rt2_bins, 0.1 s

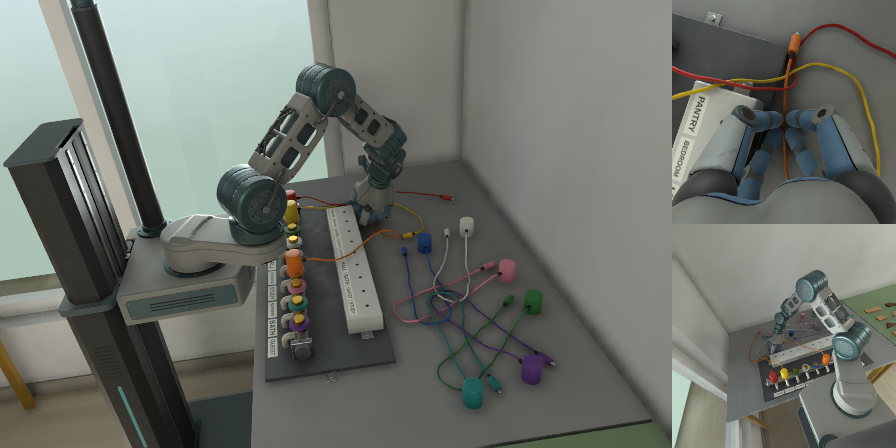R 492 243 12, -16 44 -88, 84 -41 -36, 12, tips 0 -16 157, 18 0 157, 0 15 157, -16 0 157. Base. Camera 291 -1046 782, 7 85 -52, 98 -14 -10

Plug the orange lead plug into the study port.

0 128 128 128 128 128 128 246 128 129 128 127 128 128 128 128 128 128 128 128 128 128 128
